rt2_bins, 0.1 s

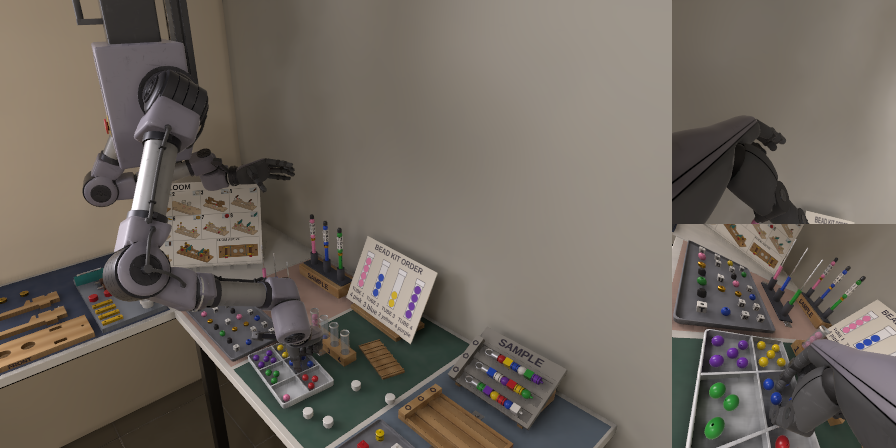R 211 -347 780, 0 0 -100, 56 83 0, 9, tips 15 29 124, 22 63 126, 5 43 74, -11 40 66, -27 38 59. L 344 107 1104, 40 -89 -22, -88 -30 -37, 96, tips 15 12 123, 26 -105 124, 5 -106 125, -16 -106 121, -40 -102 103. Base. Camera -98 -1221 1560, 39 82 -41, 90 -44 -3

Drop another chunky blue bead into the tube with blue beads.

0 128 128 128 128 128 128 251 128 128 128 128 127 128 128 128 128 128 128 128 128 128 128 128 128 128 128 128 128 0 128 128 128 128 128 128 128 128 128 128 128 128 128 128 128 128 128 128
